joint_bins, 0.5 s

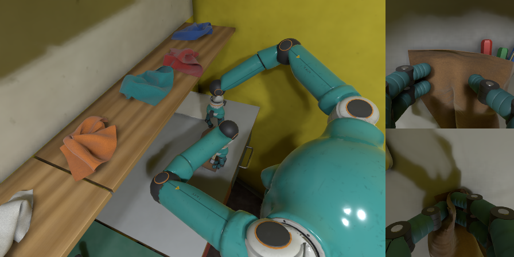R joints 111 57 -115 87 112 -53 -145, 542 -204 843, 2 10 -100, -99 -13 -4, 0, tips 0 -8 146, 12 9 147, -12 9 148. L joints 89 23 -74 102 -124 97 112, 438 -37 846, 32 9 -94, 90 28 33, 43, tips 0 30 145, 12 -29 147, -12 -30 147. Torso joints 452. Base. Camera 50 418 1659, 50 -49 -71, -75 -66 -7

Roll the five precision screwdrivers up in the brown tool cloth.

128 128 128 128 128 128 128 0 128 128 128 128 128 128 128 128 128 127 127 128 131 128 130 132 94 128 128 128 128 127 127 128 128 128 128 128 128 128
